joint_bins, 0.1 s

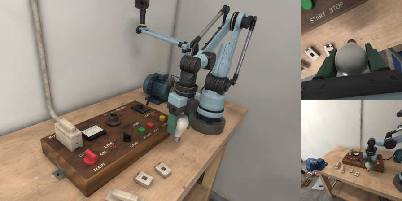R joints 0 -8 119 0 90 -77, 284 0 1001, 0 0 -100, -97 23 0, 60. Camera 784 238 1340, -73 -54 -42, -62 78 9

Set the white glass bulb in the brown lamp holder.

138 128 115 128 128 104 157
